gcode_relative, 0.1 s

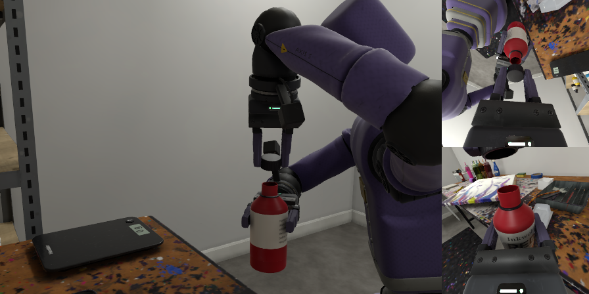R 281 223 118, 9 100 0, 100 -9 -1, 56. L 279 222 218, 3 -20 -98, 99 16 0, 29. Camera 236 789 338, 20 -96 -18, -98 -20 0

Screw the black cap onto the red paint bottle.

T1 G91 G1 X0.0 Y0.0 Z0.0 A0.0 B0.0 C0.0 S46.1
T2 G91 G1 X-0.1 Y-0.7 Z-4.2 A0.0 B0.0 C0.0 S18.8
